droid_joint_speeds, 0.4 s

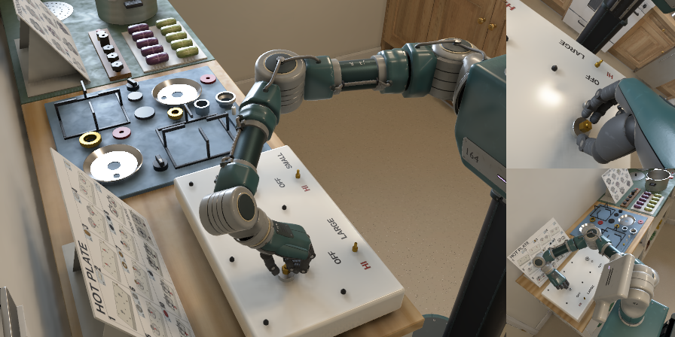R joints 90 23 -100 75 125 -100 -121, 491 -48 963, -1 0 -100, -99 13 1, 22, tips 15 28 124, 23 65 125, 6 65 125, -10 41 66, -21 40 60. Torso joints 710. Base. Camera 818 529 1767, -32 -69 -65, -90 43 -2

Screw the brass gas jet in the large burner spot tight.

[-0.01, 0.04, 0.00, 0.03, 0.04, 0.07, 0.11, 0.86, -0.001, 0.011, 0.002, 0.001, -0.010, 0.001, 0.000, -0.012, 0.000, 0.000, 0.000, 0.000, 0.000, 0.000, 0.000, 0.001, 0.000, 0.000, 0.000]
